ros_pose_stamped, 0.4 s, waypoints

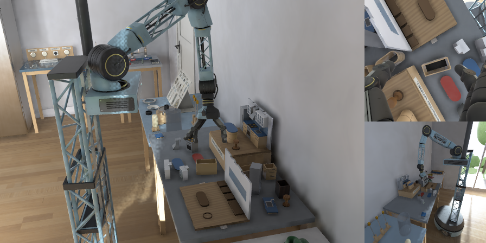R 505 196 217, -1 -38 -93, -91 39 -15, 131, tips 0 -78 176, 30 122 159, 0 76 178, -30 122 159. Base. Camera 301 -1463 1046, 3 92 -40, 100 -5 -3
pose: {position: {x: 0.5047, y: 0.1962, z: 0.2167}, orientation: {x: 0.528, y: -0.827, z: 0.160, w: 0.107}}
gripper: {position: 0.1309}
thumb: {thumb_x: 0.0000, thumb_y: -0.0783, thumb_z: 0.1759}
index: {index_x: 0.0303, index_y: 0.1222, index_z: 0.1593}
middle: {middle_x: 0.0000, middle_y: 0.0759, middle_z: 0.1780}
ring: {ring_x: -0.0303, ring_y: 0.1222, ring_z: 0.1593}
base: {forward: 0.0000, left: 0.0000, turn_left: 0.000}

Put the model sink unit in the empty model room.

pose: {position: {x: 0.4847, y: 0.2439, z: 0.1079}, orientation: {x: 0.597, y: -0.771, z: 0.193, w: 0.106}}
gripper: {position: 0.1316}
thumb: {thumb_x: 0.0000, thumb_y: -0.0786, thumb_z: 0.1758}
index: {index_x: 0.0303, index_y: 0.1253, index_z: 0.1567}
middle: {middle_x: 0.0000, middle_y: 0.0764, middle_z: 0.1777}
ring: {ring_x: -0.0303, ring_y: 0.1253, ring_z: 0.1567}
base: {forward: -0.0002, left: 0.0000, turn_left: 0.000}
